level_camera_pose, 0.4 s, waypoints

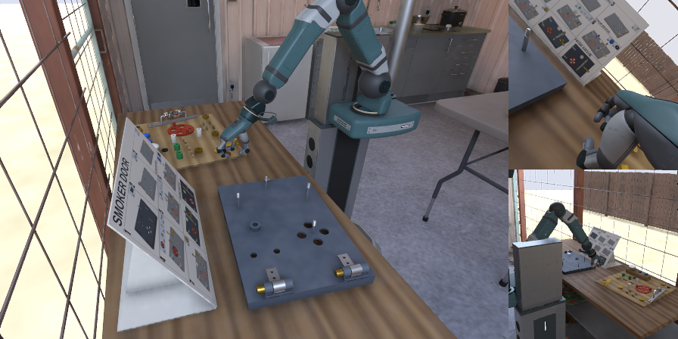R -61 521 906, 0 100 0, -93 0 -38, 19, tips 16 23 106, 17 70 108, 6 43 74. Base. Camera 581, 1 53 85, 100 -1 0
R485630477500600500407500462019t500500500i500500500m500500500 B500500500

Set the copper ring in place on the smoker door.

Ri499500500 B403500506
